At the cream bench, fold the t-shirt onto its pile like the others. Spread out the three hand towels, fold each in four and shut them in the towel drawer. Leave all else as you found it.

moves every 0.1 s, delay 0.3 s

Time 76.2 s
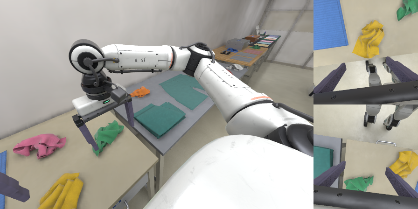C538 R460586317500600500430500429128e528530346 L408586260500600500571500571128e381530191 E455538

hold
E508500
E527500
E555500
E585500
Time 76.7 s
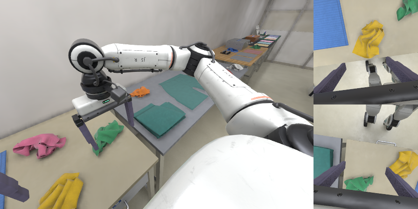C538 R460586317500600500429500430128e529530346 L408585261500600500571500570128e381529192 E456538

E612500
E635500
E651500
E660500
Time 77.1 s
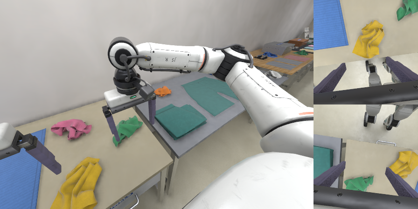C538 R496586325500600500407500462128e570530325 L426585293500600500593500538128e375529239 E478538

E661500
E654500
E640500
E620500
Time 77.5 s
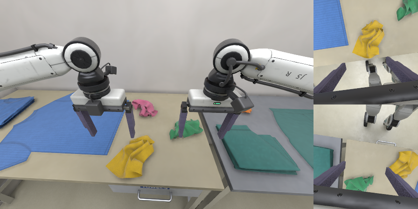C538 R556586303500600500405500531128e613530256 L483585324500600500595500469128e409529316 E518538

E594500
E563500
hold
hold
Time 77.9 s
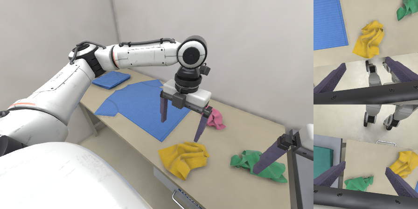C538 R584586265500600500432500573128e610530195 L530585319500600500568500426128e462529349 E548538

hold
hold
hold
hold
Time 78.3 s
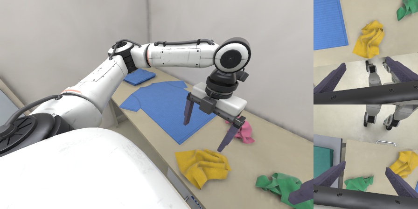C538 R587586258500600500438500578128e607530187 L537585317500600500562500421128e471529351 E552538

hold
B500500501
B500500506
B500500514
B500500522
B500500529
B500500535
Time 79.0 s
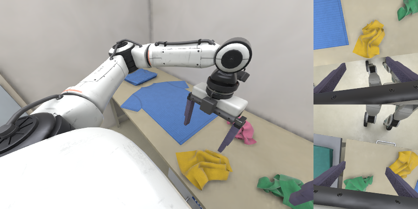C538 R587586258500600500438500578128e607530187 L537585317500600500562500421128e471529351 E552538

L499500501 B500500542
R499500501 B500500549
B500500555
B500500560
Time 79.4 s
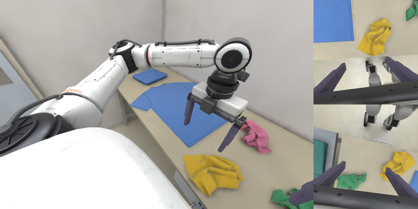C538 R587586258500600500438500578128e607530187 L537585317500600500562500421128e471529351 E552538

B500500564
B500500568
B500500573
B500500576
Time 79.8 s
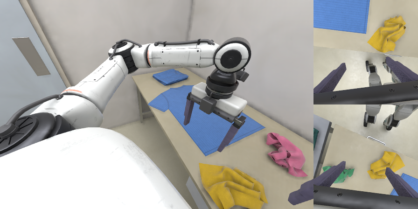C538 R586586258500600500438500578128e607530187 L537585317500600500562500421128e471529351 E552538

B500500578
B500500580
B500500581
R500500501 L499500500 B500500581
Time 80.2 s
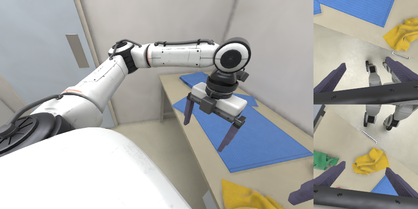C538 R586586258500600500438500578128e606530183 L537585317500600500562500421128e475530351 E552538

B500500580
R500500500 B500500579
B500500578
B500500576
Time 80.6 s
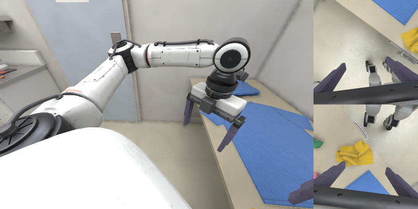C538 R586586258500600500438500578128e606530183 L536585317500600500562500421128e474530351 E552538

B500500572
B500500568
B500500564
B500500559
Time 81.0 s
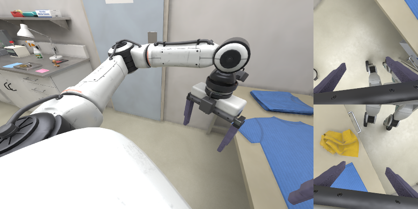C538 R587586258500600500438500578128e607530187 L537585317500600500562500421128e470530351 E552538

R500500499 B500500553
L501500500 B500500547
B500500541
B500500535
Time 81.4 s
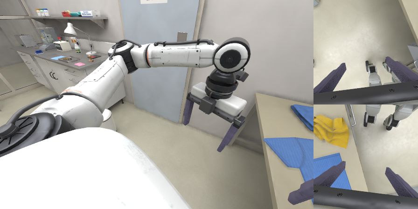C538 R586586258500600500438500578128e607530187 L537585317500600500562500421128e471530351 E552538

L500500499 B500500527
B500500520
R501500499 B500500513
L501500500
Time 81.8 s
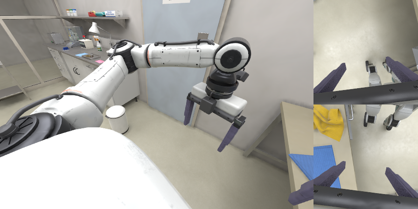C538 R587586258500600500438500578128e607530187 L537585317500600500562500421128e471530351 E552538

B503500500
B510500499
L501500500 B518500500
R501501501 B525500500
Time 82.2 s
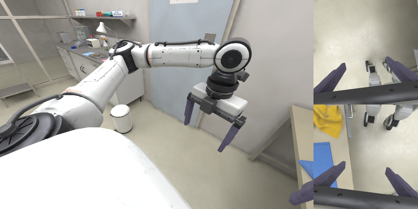C538 R587586258500600500438500578128e607530187 L537585317500600500562500421128e471530351 E552538

B532500499
B539500499
B545500499
B551500499
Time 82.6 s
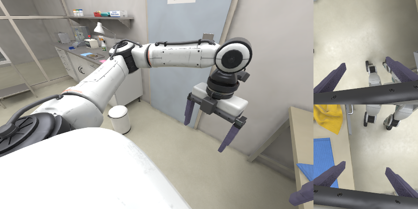C538 R587586258500600500438500579128e607530187 L537585317500600500562500421128e471530351 E552538

B556500499
B560500499
B563500499
B566500499
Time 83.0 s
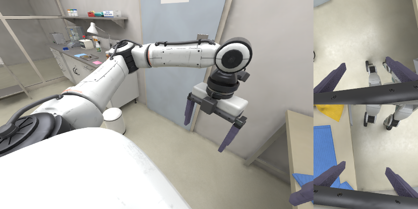C538 R587586258500600500438500579128e607530187 L537585317500600500562500421128e471529351 E552538

B568500499
B569500498
B569500498
B569500499
